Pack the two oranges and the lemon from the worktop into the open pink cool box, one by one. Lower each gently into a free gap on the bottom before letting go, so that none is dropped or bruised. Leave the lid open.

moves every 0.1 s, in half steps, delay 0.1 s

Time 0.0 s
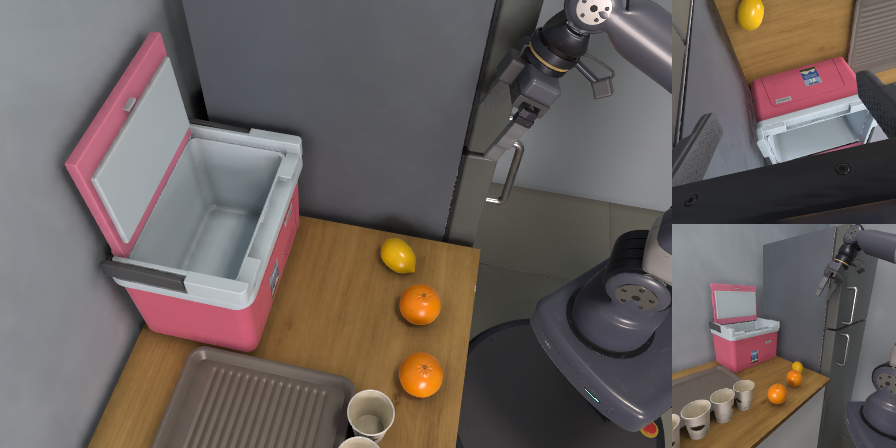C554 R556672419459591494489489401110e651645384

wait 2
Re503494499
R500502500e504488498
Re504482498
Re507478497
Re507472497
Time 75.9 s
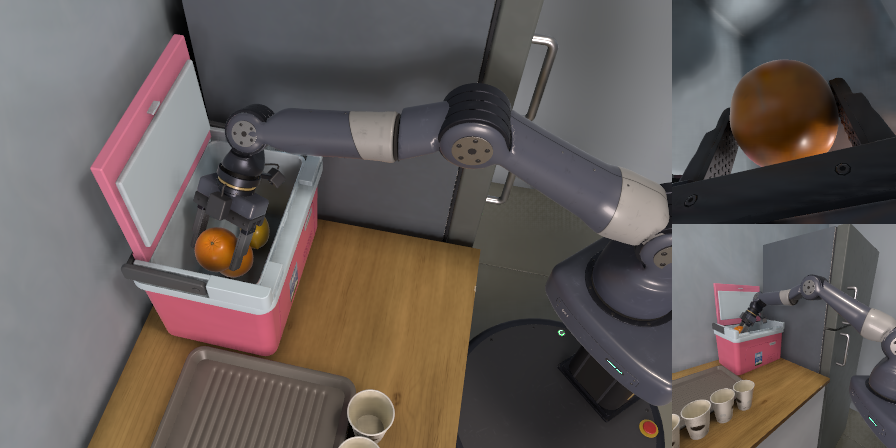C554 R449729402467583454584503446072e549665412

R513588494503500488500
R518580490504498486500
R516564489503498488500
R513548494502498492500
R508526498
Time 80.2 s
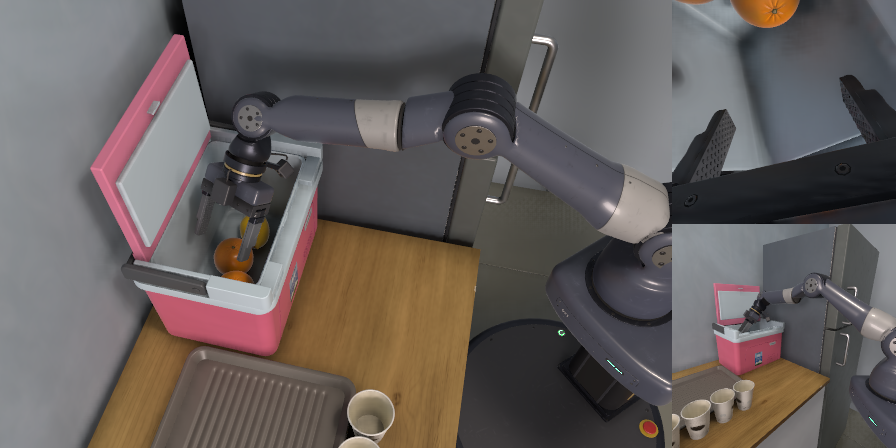C554 R452723405467580450579496439087e551661414

R556416508504508516500
R568424503508508519500
R577432499513508522500
R583440498516508524500
R580450494519510523500
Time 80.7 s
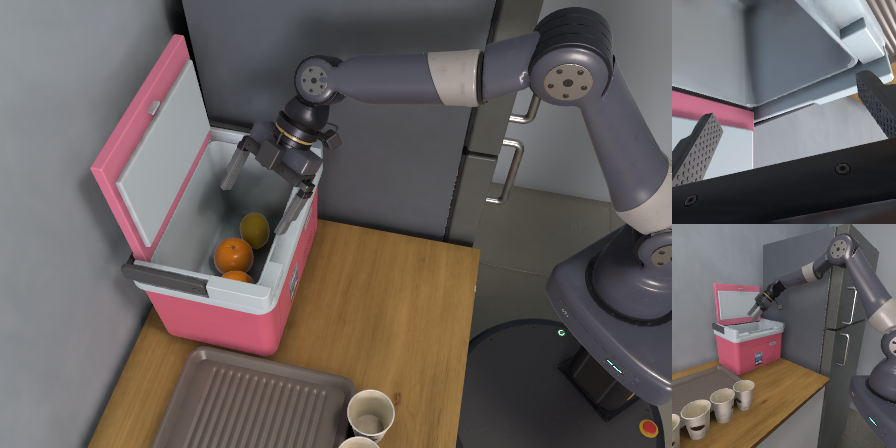C554 R469702407448576460574515434110e574632410

R571458494518510520500
R555470493515508514500
R535482495511504509500
R515492498505502503500
R505498499
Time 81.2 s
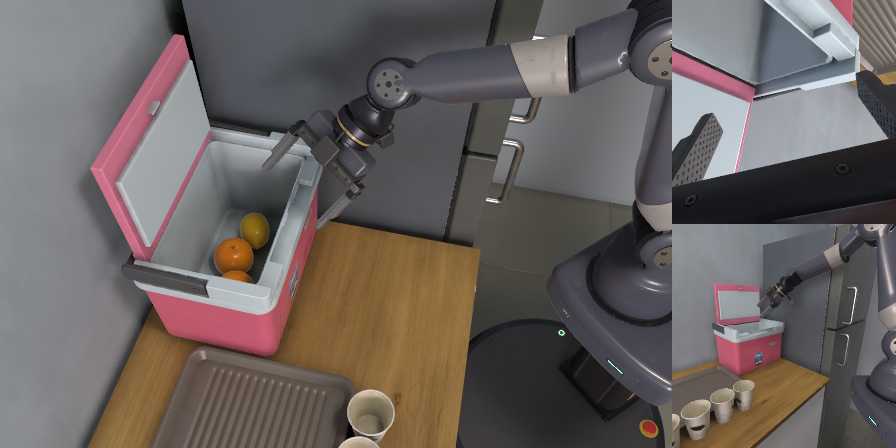C554 R484693405435571474565535433110e597617403

hold
R500500500500500500500
hold
hold
hold
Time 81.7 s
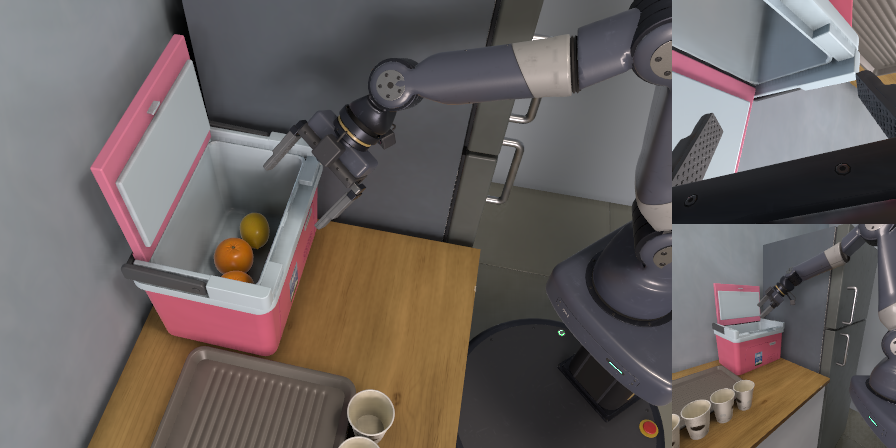C554 R484693405435572474565534432110e598617403

hold
hold
hold
hold
hold
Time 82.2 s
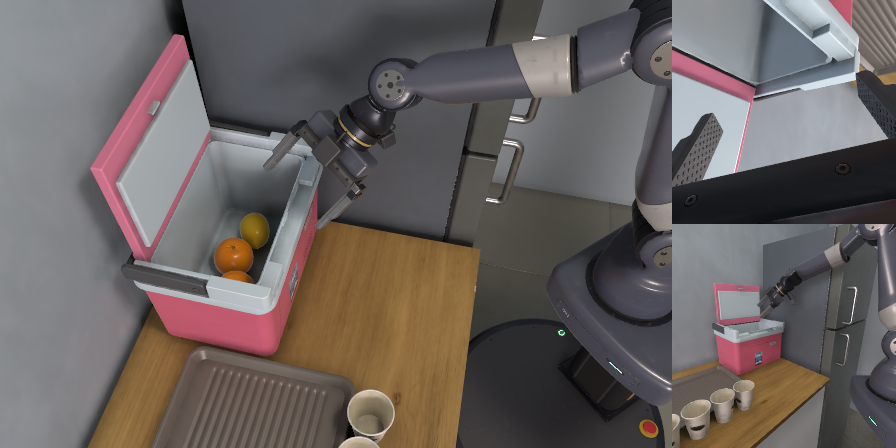C554 R484693405435572474565534432110e598617403

done
